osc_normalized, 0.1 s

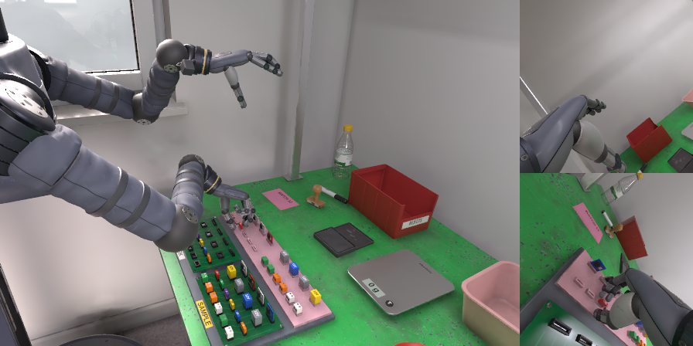R 540 -16 789, 5 -41 -91, 99 -6 8, 20, tips 19 26 126, 24 61 126, 6 62 126, -10 40 66, -21 39 60. L 587 -26 1191, 64 -18 -74, -72 20 -67, 96, tips 15 12 123, 21 -106 124, 4 -106 125, -13 -107 122, -28 -104 102. Base. Camera 164 -823 1421, 42 78 -46, 89 -46 3

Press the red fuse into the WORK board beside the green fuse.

[0.000, 0.000, 0.000, 0.000, 0.000, 0.000, 0.64, -0.005, 0.013, -0.006, 0.000, 0.000, 0.000, 0.000, 0.000, 0.000, 0.000, 0.000, 0.000, 0.000, 0.000, 0.000, 0.000, 0.000, 0.000, 0.000, 0.000, 0.000, -1.00, 0.000, 0.000, 0.000, 0.000, 0.000, 0.000, 0.000, 0.000, 0.000, 0.000, 0.000, 0.000, 0.000, 0.000, 0.000, 0.000, 0.000, 0.000]
